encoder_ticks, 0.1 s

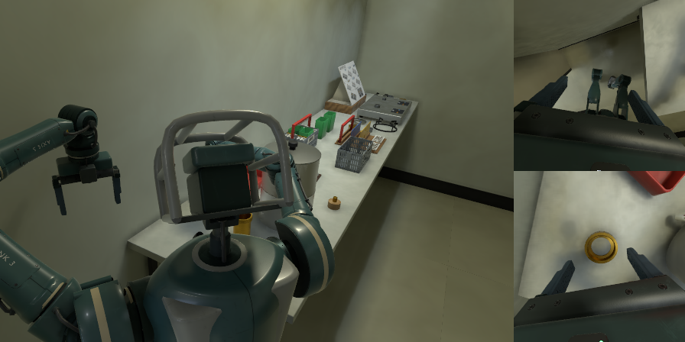R joints 106 26 -119 49 -65 84 -146, 619 -272 878, 0 0 -100, -28 -96 0, 96. L joints 146 38 -113 99 -46 98 -125, 380 171 1094, 0 0 -100, 0 -100 0, 110. Torso joints 265. Base. Camera -457 245 1574, 76 -49 -44, -51 -85 6
3252,2341,699,2602,1309,3003,389,96,3706,2480,761,3176,1520,3163,630,110,265,0,0,2048

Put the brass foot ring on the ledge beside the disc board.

3228,2352,696,2623,1298,2972,398,96,3706,2480,761,3176,1520,3163,630,110,265,0,0,2048
